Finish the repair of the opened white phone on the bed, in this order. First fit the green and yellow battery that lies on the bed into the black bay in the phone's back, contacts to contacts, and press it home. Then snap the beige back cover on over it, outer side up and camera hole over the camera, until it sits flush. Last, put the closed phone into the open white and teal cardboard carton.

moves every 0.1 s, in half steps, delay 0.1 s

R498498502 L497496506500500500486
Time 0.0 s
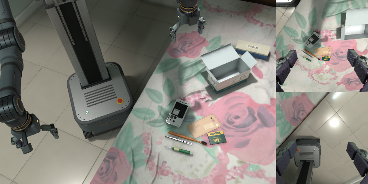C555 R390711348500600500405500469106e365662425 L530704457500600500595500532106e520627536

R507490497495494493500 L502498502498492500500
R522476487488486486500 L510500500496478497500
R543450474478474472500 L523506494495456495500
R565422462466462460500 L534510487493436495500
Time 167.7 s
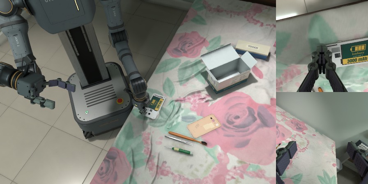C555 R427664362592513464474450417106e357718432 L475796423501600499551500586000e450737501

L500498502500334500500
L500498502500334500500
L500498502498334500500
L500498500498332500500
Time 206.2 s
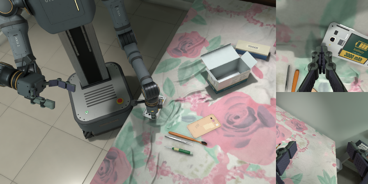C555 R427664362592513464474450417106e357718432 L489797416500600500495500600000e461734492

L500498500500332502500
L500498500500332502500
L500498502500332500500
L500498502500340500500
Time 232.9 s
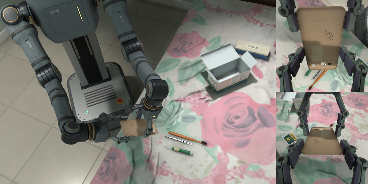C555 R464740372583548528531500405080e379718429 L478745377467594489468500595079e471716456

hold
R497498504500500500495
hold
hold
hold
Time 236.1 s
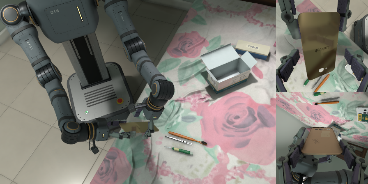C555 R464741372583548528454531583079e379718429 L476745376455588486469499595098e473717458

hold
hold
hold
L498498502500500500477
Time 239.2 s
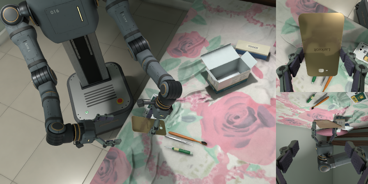C555 R453734368583548527469500595100e374720427 L486757384459590486497514599079e478723465

L539568569475590468500
L539566571477592468500
L535562573481594469500
L533558574483594469500
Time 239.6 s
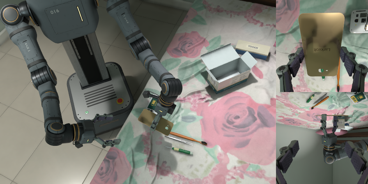C555 R453734368583548528469500595100e374719427 L493768394470595488545525586079e478732474

L531552574484596471500
L528548576488596472500
L526546575492596474500
L524542575494596475500
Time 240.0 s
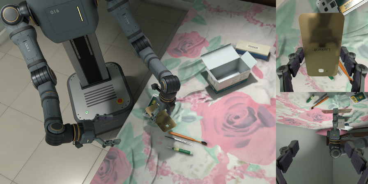C555 R453734368583548528469500595100e374719427 L498777405481598492585521549079e479739483

L522538575496596475500
L520534576498596477500
L519530572502592478500
L514528565503584482500
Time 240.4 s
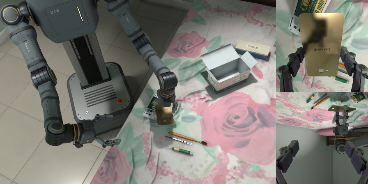C555 R453734368583548528469500595100e374719427 L502784417491600496600509500079e478743494

L512528551504568487500
L506532535504546490500
L503528521501526494500
L500520510
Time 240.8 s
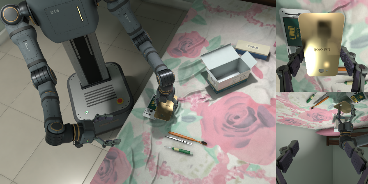C555 R453734368583548528469500595100e374719427 L504789425499600499592501461079e478746501

hold
hold
hold
hold
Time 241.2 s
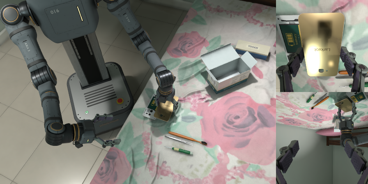C555 R453734368583548528469500595100e374719427 L505791427500600500590500457079e477747503

hold
hold
hold
L500498500
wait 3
L485500506
L468504513
L441510527500502500500
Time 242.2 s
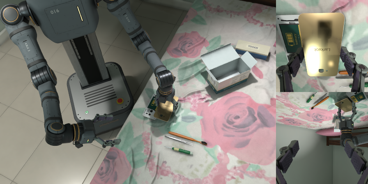C555 R453734368583548528469500595100e374719427 L504792427500600499590500457079e477747503

L425514536
L425518538
L436520532500500502500
L456522521
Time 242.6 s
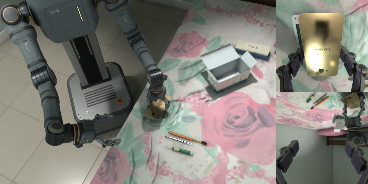C555 R453734368583548528469500595100e374719427 L493794432500600499590499456079e470750508

L476522512
L489518506
L497514504
L498510502
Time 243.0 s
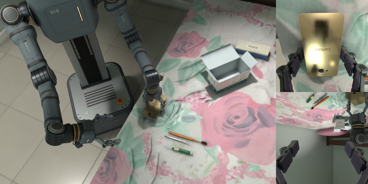C555 R453734368583548528469500595100e374719427 L490798434499600499590500456079e466752511

L500508502
hold
L500502500500500500510
hold
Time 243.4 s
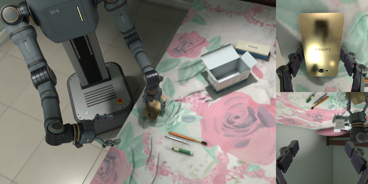C555 R453734368583548528469500595100e374719427 L490799434499600499590500456079e465752511

hold
hold
hold
hold
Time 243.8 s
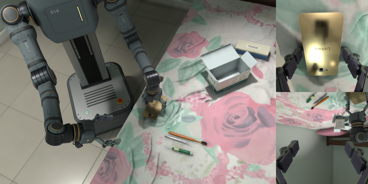C555 R453734368583548528469500595100e374719427 L490799434499600499590501456089e466752511

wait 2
L498496502
L498488502
L498480502
L500474502
L500472500
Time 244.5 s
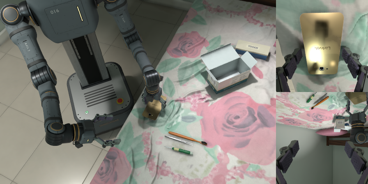C555 R453734368583548528469500595100e374719427 L489798434499600499590501456089e466752511

L500478502
hold
hold
hold
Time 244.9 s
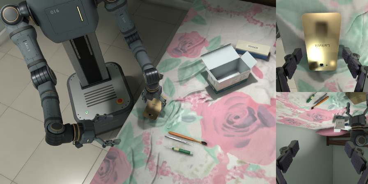C555 R453734368583548528469500595100e374719427 L490795434499600499590500456089e466752511

hold
L500498500500500500460
L500498500500500500460
L500498502500500500460
L500498502500500500460
L500498502500500500460
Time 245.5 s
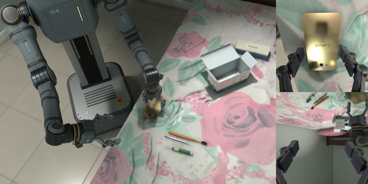C555 R453734368583548528469500595100e374719427 L490795434499600499590501456075e467751511

L500498502500500500460
L502498502500500500460
L502498502498500500467
hold
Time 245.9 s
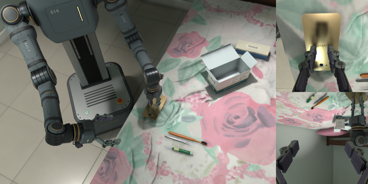C555 R453734368583548528469500595100e374719427 L490795434499600499590501456026e467751511

hold
L498504502
L498510502
L498516502
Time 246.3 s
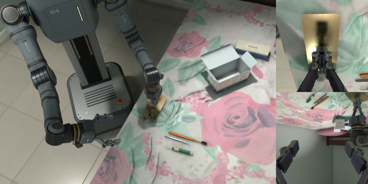C555 R453734368583548528469500595100e374719427 L490795434499600499590500456000e467751512

L498520502
L498522500
L498524500
L500524500
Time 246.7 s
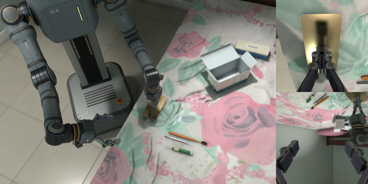C555 R452734369583548528469500595100e374719427 L490797434499600499590500456000e466752512

hold
L500522500
hold
L500522502500500502500
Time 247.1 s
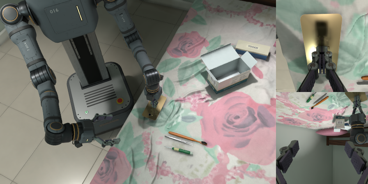C555 R452734369583548528469500595100e374719427 L490797434499600499590500456000e466751511

R502500500
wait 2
L500504502
L500488502500500500540
L501476504502498500540
L503466505502498498540
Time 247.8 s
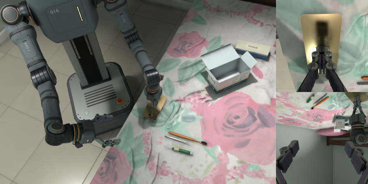C555 R453734368583548528469500595100e374719427 L490797434499600499590501456000e467752511

L501468506500498498540
L499480504500500500540
R498498502 L500492502500500500540
L500496500500500500540
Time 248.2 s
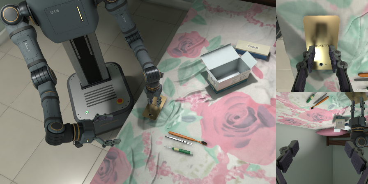C555 R452734369583548528469500595100e374719427 L490793435500600500590500457032e468751511

L500498500500500500540
L500498502500500500536
hold
hold
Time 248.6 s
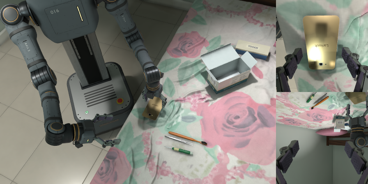C555 R453734368583548528469500595100e374719427 L490793435499600500590501457094e468751511

hold
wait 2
L496510499
L496520499500502500500
L494532499
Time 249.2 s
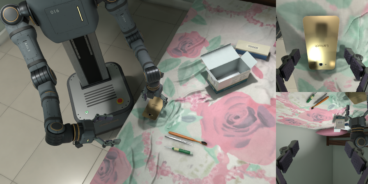C555 R453734368583548528469500595100e374719427 L490793435499600500590501457096e468751511

L496536499
L496530499
L498522502
L498512502
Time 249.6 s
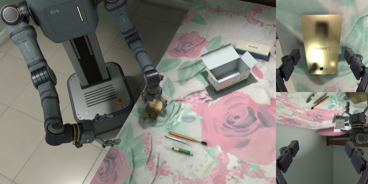C555 R452734368583548528469500595100e374719427 L490798434499600500590501456096e466752511

hold
hold
L500498500500500498477
L500498500
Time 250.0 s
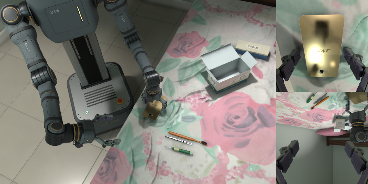C555 R452734368583548528469500595100e374719427 L490800434499600500590501456096e465752511

hold
hold
hold
hold
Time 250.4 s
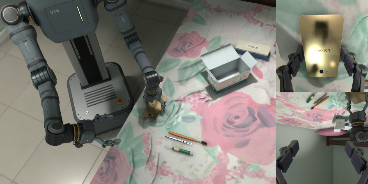C555 R452734368583548528469500595100e374719427 L490800434500600500590500456079e465752511

L498498502498500500493
L498498502498500500504
hold
hold
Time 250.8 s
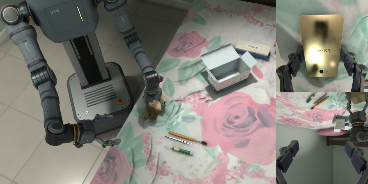C555 R452734368583548528469500595100e374719427 L490800434500600500590500456079e465752511

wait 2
R498500502487492496500 L500474498500498502500
R498502502473484490500 L499448492500492502500
R498506502452472482500 L501426470499468506500
R498508502435462477500 L498420447498442510500
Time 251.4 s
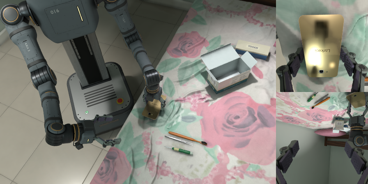C555 R453734368583548528464508593100e373719427 L490796434499600500591501458079e466752511

R498512502423456473500 L495434428497422516500
R500512502417454472500 L495450418499412518500
R500514502418452470500 L492462414501408520500
R500512502416452470500 L490466413502404523500
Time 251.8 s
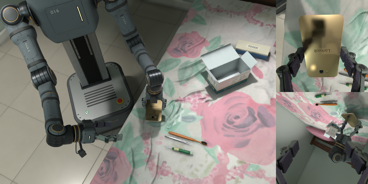C555 R453736368583548528449548571100e373720427 L489787423492600498600508497079e469749501

R498512502416452470500 L486466413504404523500
R498512502415452472500 L484464412506404523500
R497512504415452472500 L482460414510406524500
R497512504415452472500 L480454414512406526500
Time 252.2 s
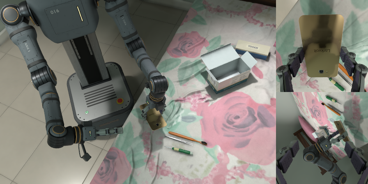C555 R453739368584547528446579528100e373720427 L487782409481598494586519547079e471745489

R497512504416452470500 L477450415514406527500
R497512504416452470500 L475444417518406527500
R497512504415452472500 L473440419520408530500
R497512504415452472500 L470436420523410530500
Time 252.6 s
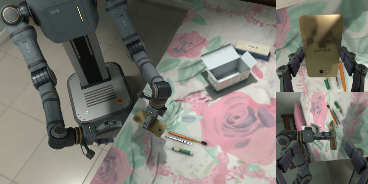C555 R453741368584547528459588476100e373721428 L484775396471595491549523584079e472738477

R497512504415452472500 L468432424525410530500
R497512504416452470500 L467430428528412529500
R498512502416452470500 L466432436526420528500
R498512502414452470500 L468438446524432524500
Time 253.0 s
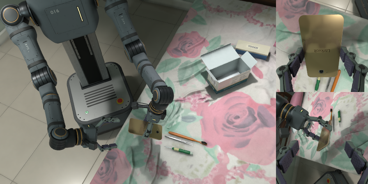C555 R453743369584547528483571431100e373721428 L479765383461591488501514599079e472729467

R498512502413452472500 L476450462519448519500
R497512504415454472500 L482462473516462515500
R497512504423458473500
R499510504433462477500 L493486493
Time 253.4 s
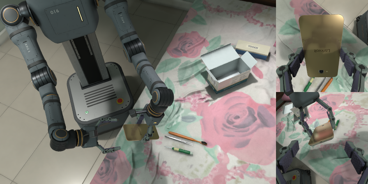C555 R452745369584547528513533406100e373721428 L476758377456588486472502596079e472722461

R497506504446470481500
R499504504461478488500 L498494502500498500500
R497500504477488492500
hold
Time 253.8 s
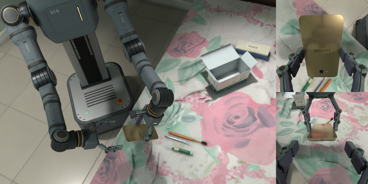C555 R452747369584547528529505404100e372722428 L475757376455588485469500595079e472720460

hold
hold
hold
R513506506
R529514511
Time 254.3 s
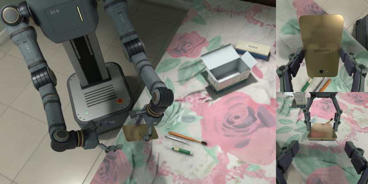C555 R452747369584547528531500405100e372722428 L475757376455588485469500595079e472721460

R546524518
R555530521498502500500 L500498502
R551528522
R540522519
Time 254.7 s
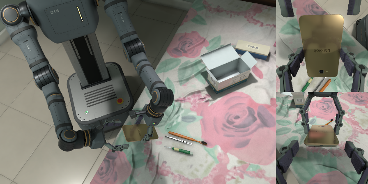C555 R459751371584547528531500405100e375720428 L475757376455588485469500595079e472721460

hold
R509504508
hold
R499498504500500500473
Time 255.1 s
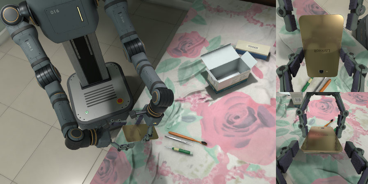C555 R463753372584547527531499405100e378719429 L475757376455588485469500595079e472720460

hold
hold
hold
hold
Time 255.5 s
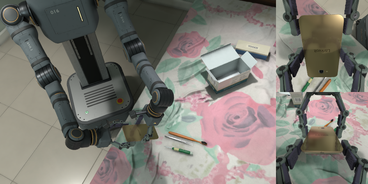C555 R464754372584547527531500405080e378719429 L475757376455588485469500595079e472720460

hold
hold
R497496504500500500492
hold
hold
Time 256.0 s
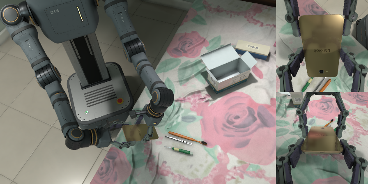C555 R464754372584547527531500405079e378719429 L475757376455588485469500595079e472720460

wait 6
L498498502500500500519
hold
hold
hold
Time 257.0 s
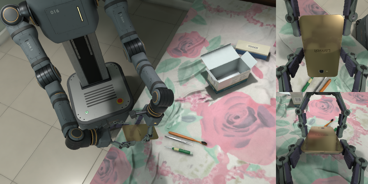C555 R464754372584547527531500405079e378719429 L475757376455588485469500595087e472720460

hold
hold
R497494504510506504500 L499496504
R497494504527514508500 L503492505501500496500
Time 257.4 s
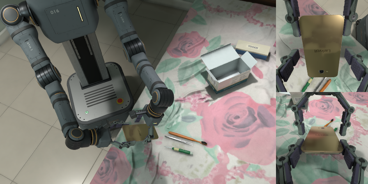C555 R464754372584547527531500405079e378719429 L475757376455588485469500595098e472720460

R497496504554530517500 L507488505501500494500
R497496504581546525500 L511482506502500490500
R497496504602558533500 L513480506504500488500
R497496504614564537500 L515478508504500488500
